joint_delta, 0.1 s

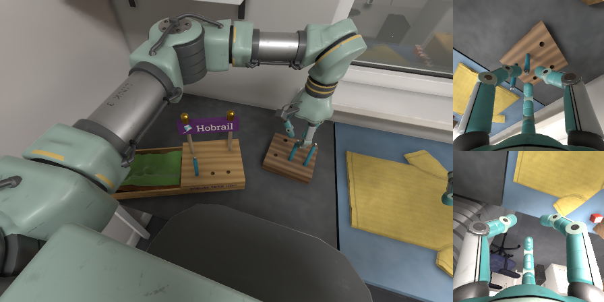R joints 126 66 -105 129 -107 117 -57, 347 -309 250, 0 0 -100, -17 -99 0, 44, tips 0 -30 147, 26 15 147, -26 15 147. L joints 95 6 -91 81 -120 109 116, 511 -41 147, 0 0 -100, 25 97 0, 26, tips 0 21 147, 18 -11 147, -19 -11 147. Torso joints 291. Base. Head 19 52. Camera 96 23 559, 58 21 -79, 33 -94 0

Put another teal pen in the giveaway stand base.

R500500500500500500500501t500500500i500500500m500500500 L473497489495490483505491t500495500i496502500m504502500 B500500500
